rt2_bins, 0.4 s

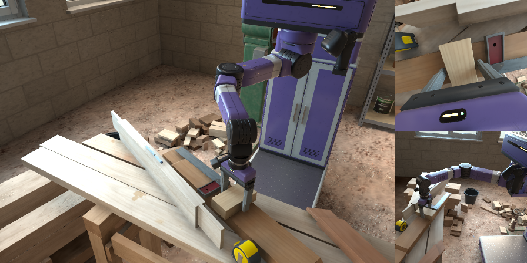R 954 20 67, 0 0 -100, -39 -92 0, 90. Camera 1633 261 781, -73 -41 -54, -50 87 1

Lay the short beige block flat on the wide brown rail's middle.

0 128 128 161 128 128 128 45
